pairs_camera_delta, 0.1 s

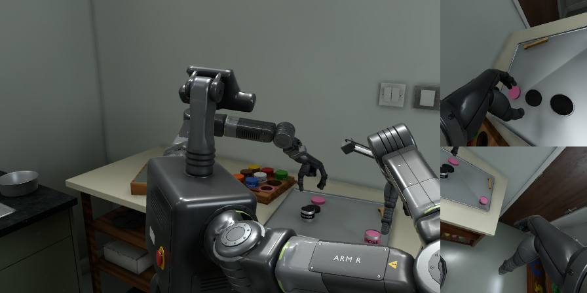R 389 160 869, 2 95 30, 75 -21 62, 96, tips 15 -12 123, 21 106 124, 4 106 125, -13 107 122, -28 104 102. L 323 142 1418, 1 95 30, -96 10 -26, 58, tips 15 -10 125, 24 -83 126, 7 -83 126, -10 -40 66, -22 -40 59. Base. Camera 646, -1 -96 -29

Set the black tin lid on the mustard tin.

R: position x=+0 y=+0 z=+0 | L: position x=+5 y=+13 z=-15 rotation rx=-0.3 ry=+0.0 rz=+0.0 grip=+1 thumb thumb_x=+0 thumb_y=+0 thumb_z=+0 index index_x=+0 index_y=+0 index_z=+0 ring ring_x=+0 ring_y=+0 ring_z=+0 little little_x=+0 little_y=+0 little_z=+0 | base forward=+0 left=+0 turn_left=+0.0
